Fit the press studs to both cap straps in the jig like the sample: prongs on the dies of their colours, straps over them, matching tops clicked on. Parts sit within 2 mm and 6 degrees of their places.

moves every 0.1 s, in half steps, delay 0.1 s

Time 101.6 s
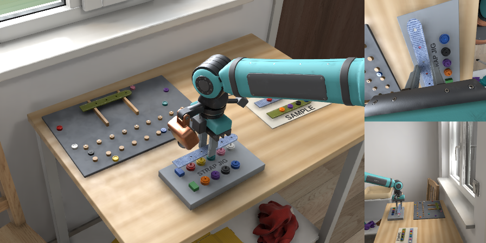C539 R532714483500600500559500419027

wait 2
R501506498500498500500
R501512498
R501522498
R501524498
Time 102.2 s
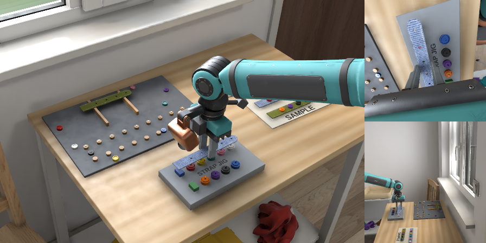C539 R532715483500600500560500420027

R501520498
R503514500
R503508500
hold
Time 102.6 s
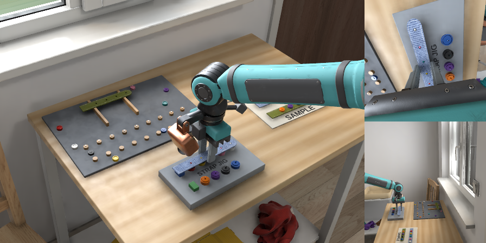C539 R532719483500600500560500420027

R501502498
hold
hold
R501498498500500500508
hold
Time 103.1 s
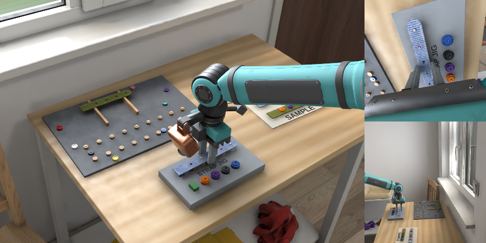C539 R532720483500600500560500420027

hold
hold
R500496500
R500488500
R500474500
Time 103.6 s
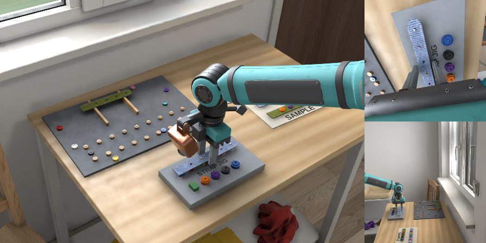C539 R532719483500600500560500420035

R494456505
R484444515
R458444536
R432452557
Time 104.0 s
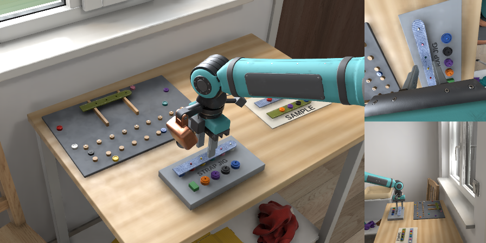C539 R529712486500600500560500420035

R410466573
R402478581500500500503
R398488583
R397494585502502501500
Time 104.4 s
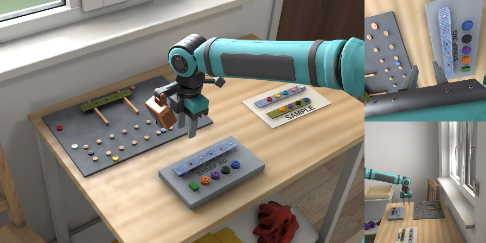C539 R516707497501600500560499420038

R397498585
R396498587
R397498586499502502500
R394498586
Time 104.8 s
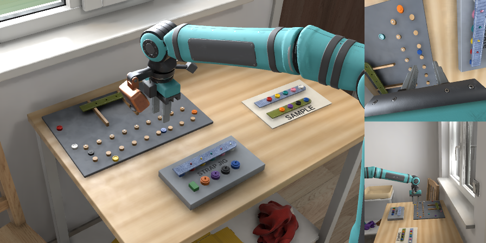C539 R496707513500600500559500419038

R396498585
R396500585
R398502587502502501500
R398506587
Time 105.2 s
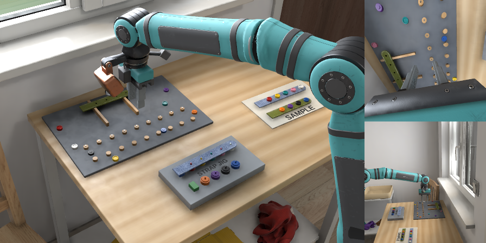C539 R478707527500600499558499419038

R402514582
R407522576
R424532562
R442538547502502501500
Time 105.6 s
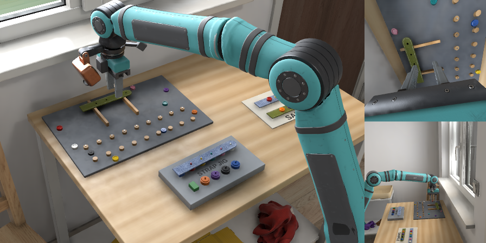C539 R462711540500600499558499418038

R466536527
R482530515
hold
R499508502500500500500
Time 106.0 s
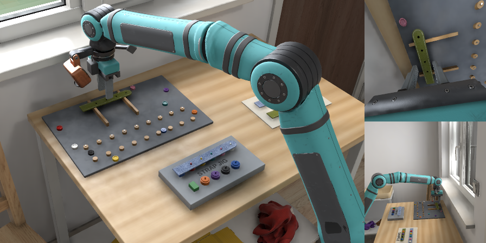C539 R458716544500600500557500418038

hold
hold
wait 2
R506506499
R508514498
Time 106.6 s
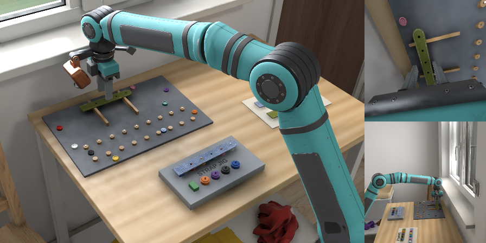C539 R457717544500600500557500418038

R508522498
R504524498
R501522498
R501518498
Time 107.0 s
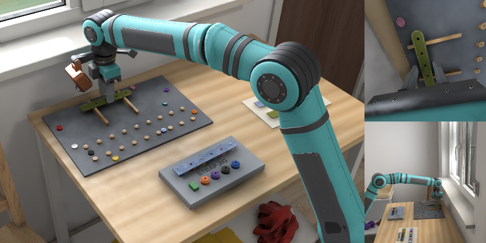C539 R458721544500600500557500418038

hold
hold
R500498500
hold
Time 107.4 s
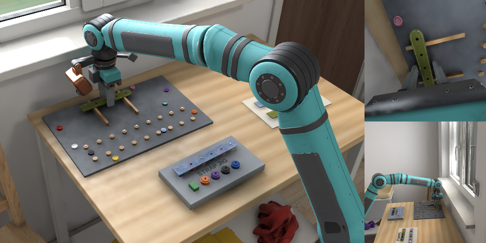C539 R458723544500600500557500418038

hold
R501496498500500500486
hold
hold
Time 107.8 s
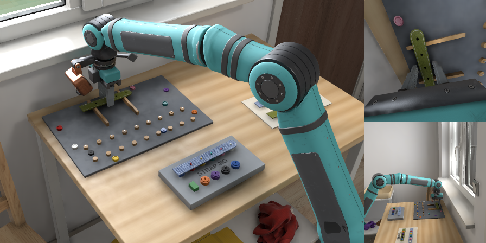C539 R458723544500600500557500418028

hold
R501492498
R501482498
R504462498
R506442495
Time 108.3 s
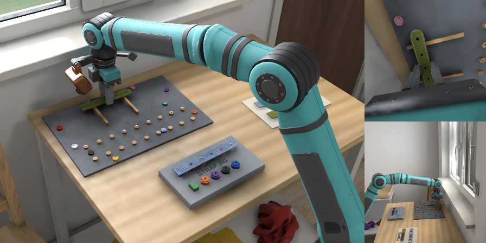C539 R458720544500600500557500418027

R521426480
R543420459
R567430435
R587446417
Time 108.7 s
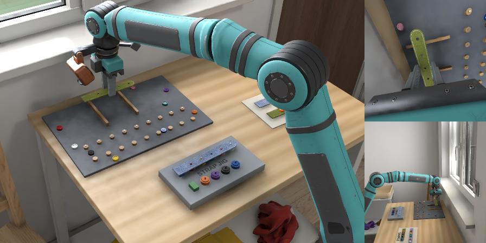C539 R464709539500600500557500418027

R597466406500498500500
R602482403
R604490400
R605496400
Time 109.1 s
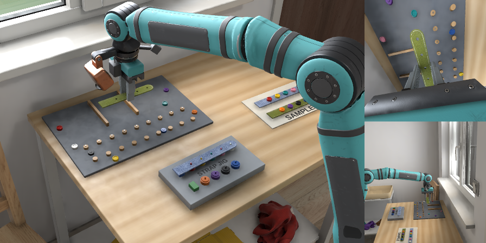C539 R480705524500600500558500418027

R606496399
R605498400
R605498400
R605498400500498500500
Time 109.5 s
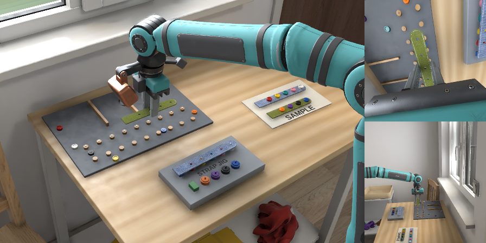C539 R495705509500600500558500418027

R605498400
R605496401
R604500400
R604502400
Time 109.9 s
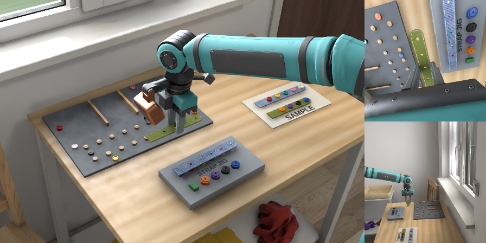C539 R515705491499600500559501419027

R603508402498498499500
R598514406
R584524418
R569534434
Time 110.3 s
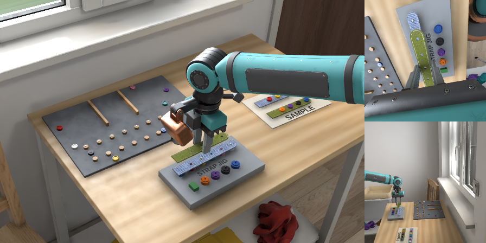C539 R531707475500600500559500419027

R549538454
R530534473
R515524486
hold
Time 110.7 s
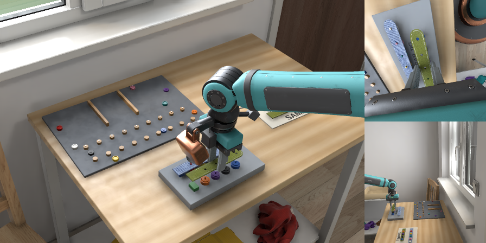C539 R537713469500600500559500419027

hold
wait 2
R501506498
R501514498500498500500
R501522498
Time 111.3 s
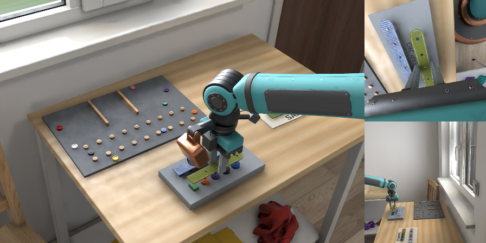C539 R537714469500600500559500419027

R500524500
R500520500
R500514500
R503508500
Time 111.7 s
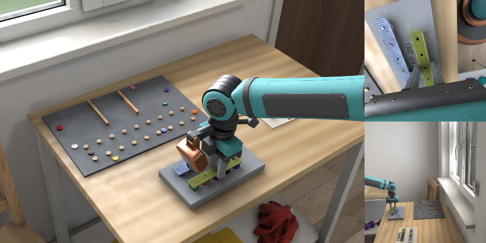C539 R537718469500600500560500420027

R503506500
hold
R501500498
hold
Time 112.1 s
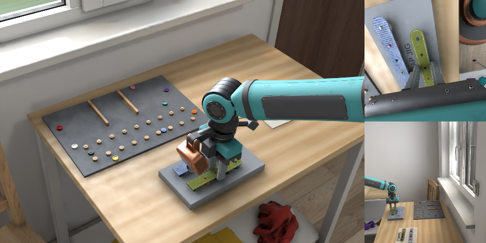C539 R537719469500600500560500420027

hold
R501498498500500500510
R501498498500500500507
hold
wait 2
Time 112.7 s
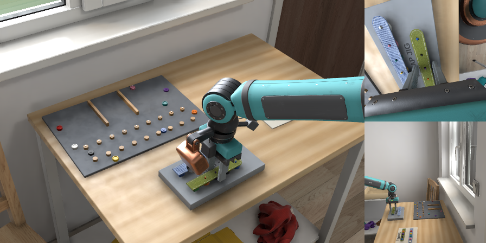C539 R537719469500600500560500420034

R503494500
R503488500
R503482500
R500476500500504500500
R499470502500512500500
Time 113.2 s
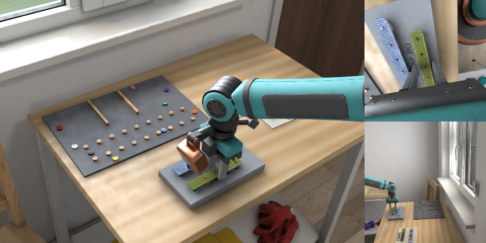C539 R537717469500600499560500420034

R496466505500524500500
R492464511500536500500
R489468517500544500490
R484474523500548500500
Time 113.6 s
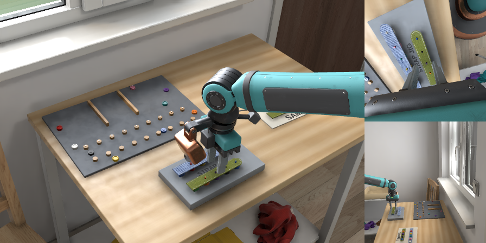C539 R536712470500600499545499411028

R482478527502550501500
R480482528500550500500
R478484528500550500500
R478488530500550500500
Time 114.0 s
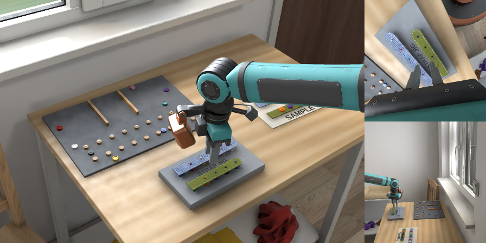C539 R533709475500600499517499402024

R478490531502550500500
R479492530502550500500
R477494531500550500500
R477494531500550500500
